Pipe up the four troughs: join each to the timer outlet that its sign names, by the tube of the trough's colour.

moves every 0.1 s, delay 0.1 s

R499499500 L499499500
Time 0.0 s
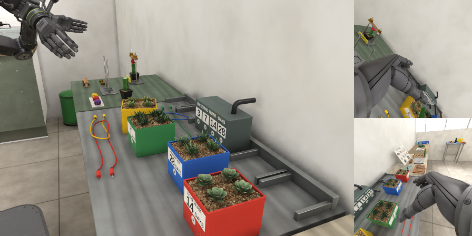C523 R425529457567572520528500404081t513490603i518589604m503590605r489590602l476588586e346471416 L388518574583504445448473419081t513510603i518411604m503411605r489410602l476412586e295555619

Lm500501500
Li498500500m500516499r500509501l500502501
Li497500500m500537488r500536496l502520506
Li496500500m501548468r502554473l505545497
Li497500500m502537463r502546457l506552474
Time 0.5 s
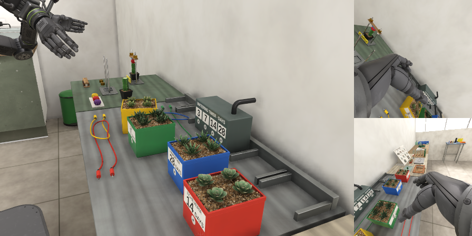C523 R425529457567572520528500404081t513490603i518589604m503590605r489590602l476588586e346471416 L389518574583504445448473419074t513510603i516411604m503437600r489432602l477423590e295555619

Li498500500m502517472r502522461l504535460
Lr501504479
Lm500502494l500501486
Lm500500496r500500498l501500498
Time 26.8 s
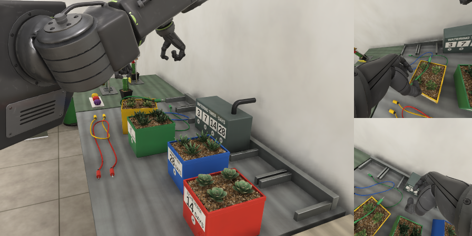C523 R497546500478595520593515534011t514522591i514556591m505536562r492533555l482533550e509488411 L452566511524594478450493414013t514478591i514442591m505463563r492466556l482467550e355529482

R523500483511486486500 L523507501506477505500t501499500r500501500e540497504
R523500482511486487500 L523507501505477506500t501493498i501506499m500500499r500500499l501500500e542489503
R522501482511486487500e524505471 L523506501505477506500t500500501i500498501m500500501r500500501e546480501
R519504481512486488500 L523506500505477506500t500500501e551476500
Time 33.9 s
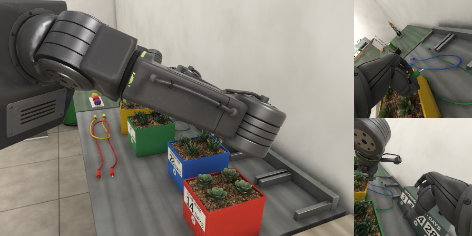C523 R509569472488582556544454577036t513507596i512574598m505536562r492533555l482533550e533547360 L480587518509599506525503403001t515471590i515452591m506462553r491465547l482465543e412521472

R507498482487482502500e507477491 L514445502500505491500e494472503
R507498482487482501500t500498502e509467492 L521444499499507488500
R506498482487482500500t500499501 L527448491499510486500
R507498482488482500500 L532457478498511484500t504486492i504515489
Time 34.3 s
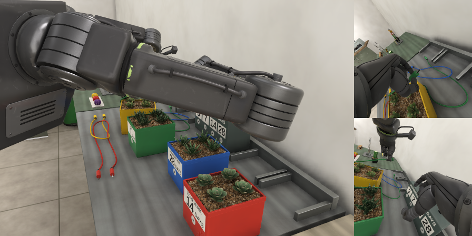C523 R511569465476589538526468591044t513501601i512578602m505536562r492533555l482533550e537537355 L486569519520598505519501402002t512471590i515451592m506462553r492464547l482465542e409512474

R507499482487482499500 L535468464498511483500t506483490i505518486
R507499482487482498500 L535480452497509483500t507480488i505520484
R506498481487481497500 L533488446497509484500t508479487i506522481e503496498
R505498481488481497500 L530492445496508485500t509478485i506524478
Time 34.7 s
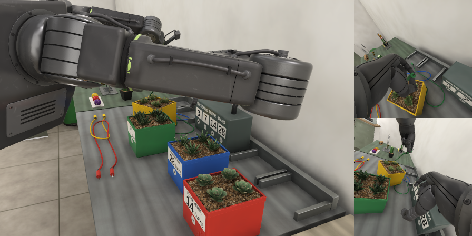C523 R514569459472594519505482598044t513500601i512578602m505536562r492533555l482533550e539528354 L499559508539592499506496400000t510469588i515451592m506462553r492464547l482465542e407507474

R503498481489481496500 L526493449497508487500t510477485i506525477
R503499482489481495500 L521495457497506490500i506524477
R502499483489482494500 L514497469498504493500t511478485
R503499485489482494500 L507498483498502496500
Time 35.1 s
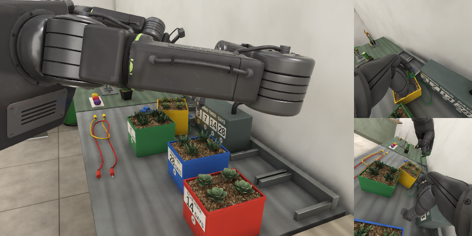C523 R517569452475597500482496598044t513500601i512578602m505536562r492533555l482533550e539526355 L509557491552585492497493400000t508468588i516452592m506462553r492464547l482465542e409507473

R503499486490484494500 L502498492
R502499488492486495500
R501499490495490496500
hold
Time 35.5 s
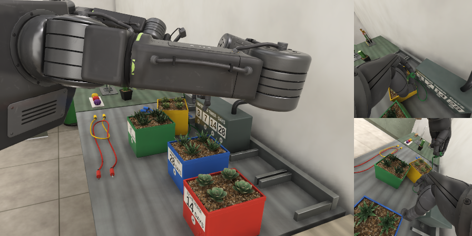C523 R518569447483597485464508593044t513500601i512578602m505536562r492533555l482533550e539525358 L511556488554584490495492400000t509468588i516452592m506462553r492464547l482465542e410508473

R499499496499498499500
Lt512478486i506524477
R498499499
hold
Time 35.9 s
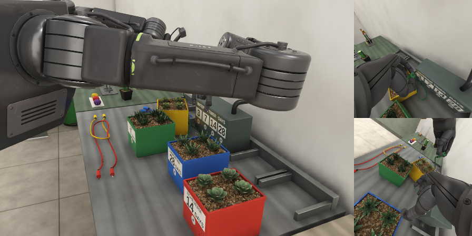C523 R519569446485597483461510592044t513500601i512578602m505536562r492533555l482533550e539525358 L510556488554584490495492400000t509468588i516451592m506462553r492464547l482465542e410508473

L498499501
L499499505501500499500t513478485
L501498511502500497500
L502497518502499496500
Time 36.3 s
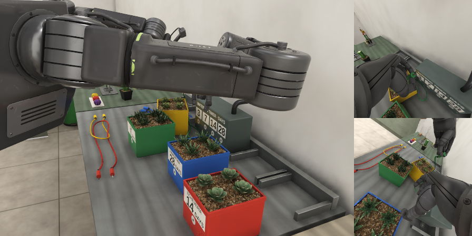C523 R519569446485597483461510592044t513500601i512578602m505536562r492533555l482533550e539525358 L511556489554583491495492400000t511469588i516451592m506462553r492464547l482465542e410508473

L503495523503499495500e501504500
L504495525503499495500e501504499
L504495525504500494500t505477486e503503499
L505495525504500494500
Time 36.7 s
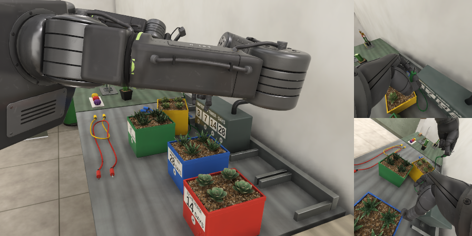C523 R519569446485597483461510592044t513500601i512578602m505536562r492533555l482533550e539525358 L513555497559580493495495400000t521469589i515452591m506462553r492464547l482465542e410509473

L505493524504500493500t500478487i507523479
L506492523504500493500
L507491520504499492500
L508491517504500491500
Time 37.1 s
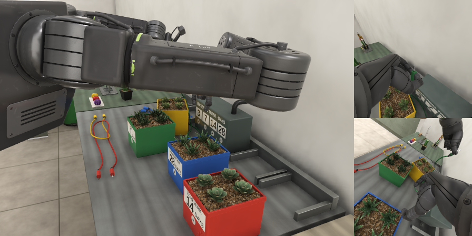C523 R519569446485597483461510592044t513500601i512578602m505536562r492533555l482533550e539525358 L515553506565576497495501400000t524468589i516452590m506462553r492464547l482465542e410511473

L508490514504500491500t496479486
L508489513504500491500
L508490512504500492500
L507491510503500493500
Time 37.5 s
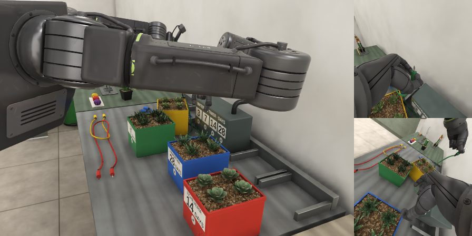C523 R519569446485597483461510592044t513500601i512578602m505536562r492533555l482533550e539525358 L519549512572569500495506400000t524468589i516452590m506462553r492464547l482465542e412513472

L504493507502500494500
Lt495479485i507523478
L499498501
hold
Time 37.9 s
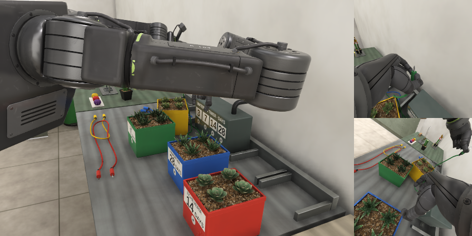C523 R519569446485597483461510592044t513500601i512578602m505536562r492533555l482533550e539525358 L521547514576564502495508400000t524468590i516452590m506462553r492464547l482465542e413514472

hold
L502500498502501499500
L507501497504502498500t494479485
L512502496506502497500
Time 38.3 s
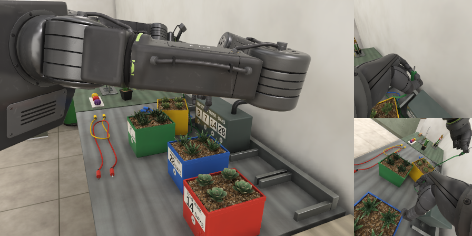C523 R519569446485597483461510592044t513500601i512578602m505536562r492533555l482533550e539525358 L522548514577564502495510401000t524468590i516452590m506462553r492464547l482465542e413515471

L515503495507503497500
L516503495508503497500e517518486
L517503494508503496500e518521484
L516504495508503496500e518520482
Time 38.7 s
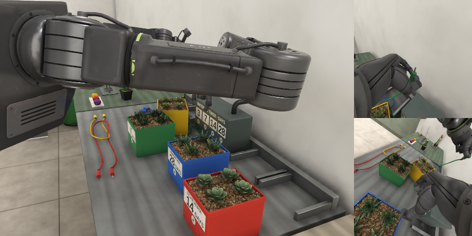C523 R519569446485597483461510592044t513500601i512578602m505536562r492533555l482533550e539525358 L528549513579561505492518402000t520470590i515452590m506462553r492464547l482465542e418518468

L516504495508503496500
L517503495508503496500
L517503495508503496500
L515503496507503496500
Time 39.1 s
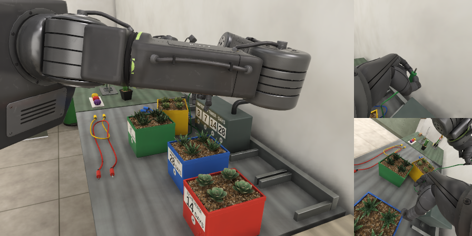C523 R519569446485597483461510592044t513500601i512578602m505536562r492533555l482533550e539525358 L535550512582557507489528405000t518470590i515452590m506462553r492464547l482465542e424524462

L511502496505502497500
Re501498502 L504500496503501498500e523507469
Le513503481
L496498498t499477483i506524477
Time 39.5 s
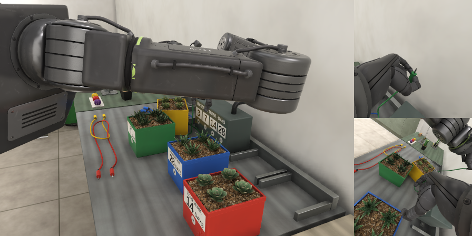C523 R519569446485597483461510592044t513500601i512578602m505536562r492533555l482533550e539526359 L540551511584554508487534407000t518470590i515452590m506462553r492464547l482465542e433528451

hold
hold
hold
Lt505477485i506524478
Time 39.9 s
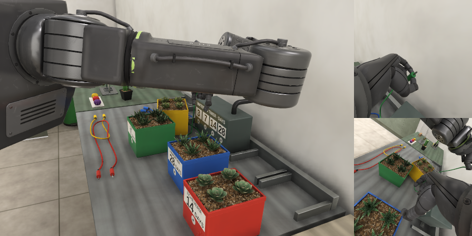C523 R519569446485597483461510592044t513500601i512578602m505536562r492533555l482533550e539524359 L539551511584554508487534407000t511470589i516453590m506462553r492464547l482465542e435527448

hold
Lt509478486i505523480
hold
Lt506491497i499498508
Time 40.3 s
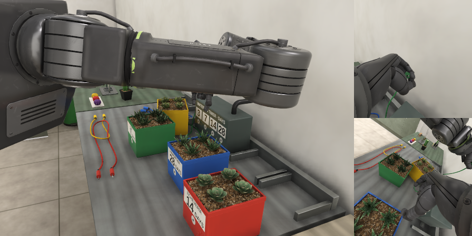C523 R519569446485597483461510592044t513500601i512578602m505536562r492533555l482533550e539524359 L540551511584554508487534407000t511462587i519470577m505461551r492464547l482465542e435527448

Lt505494499i498494512m500501504r500500502l500500502
Lt504498500i497491511m500502505r500501503l500501503
Lt504501501i497488509m500502507r500502505l500502504
Lm500501507r500502505l501502504
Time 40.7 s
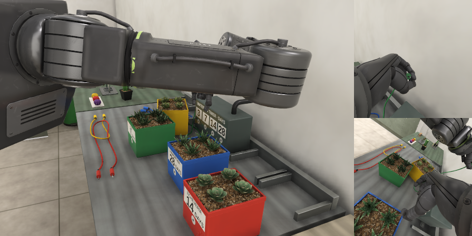C523 R519569446485597483461510592044t513500601i512578602m505536562r492533555l482533550e539524359 L540551511584554508487534407000t510462590i518469584m505462553r492465549l482466545e435527448

Lm500501507r500501504l501501504
Lm500500506r500500503
Lm500500506r500500502l500500502
Li498491506
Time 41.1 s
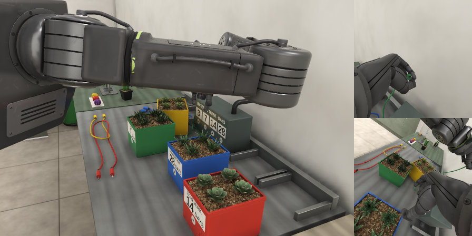C523 R519569446485597483461510592044t513500601i512578602m505536562r492533555l482533550e539524359 L539551511584554508487534407000t510463592i518467586m505463556r492466554l482467549e435527448

Lr500500501
R501499496501501500500 L496498497
R506498486503504501500 L496495494
R513497474506507503500 L493489487500501501500
